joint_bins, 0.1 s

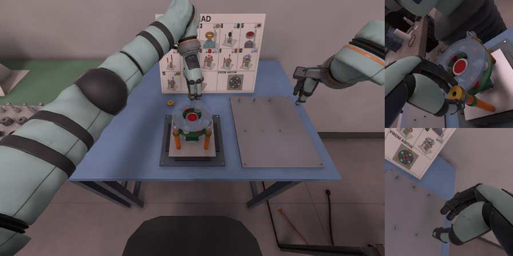R joints 124 91 -113 133 -136 83 -112, 447 -289 203, 0 0 -100, 94 -35 0, 23, tips 13 22 105, 20 57 105, 5 57 105. L joints 90 10 -40 35 165 -162 -38, 513 -3 155, 0 -1 -100, 93 35 -1, 20, tips 12 -22 105, 20 -55 105, 5 -54 106. Torso joints 250. Base. Head 0 48. Camera 132 -3 507, 57 0 -82, 0 -100 0

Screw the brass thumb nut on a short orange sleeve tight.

128 128 128 128 128 128 128 72 128 128 128 128 128 128 128 128 128 128 128 128 128 128 128 128 72 128 129 128 128 127 128 128 128 128 128 128 128 128 128 128
